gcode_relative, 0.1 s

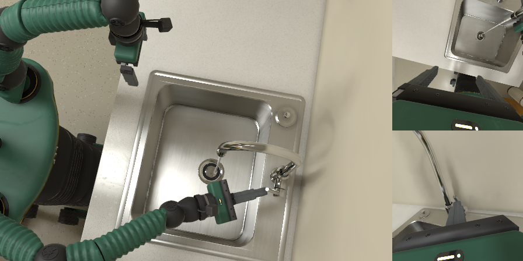R 830 -24 1030, 90 39 -21, 40 -92 -1, 0. L 460 223 1255, 0 0 -100, 0 -100 0, 110. Base. Camera 668 -176 2290, -4 23 -97, 99 16 0

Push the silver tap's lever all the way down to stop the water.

T1 G91 G1 X6.7 Y0.2 Z2.3
M100 (base) -0.2 -0.3 0.0
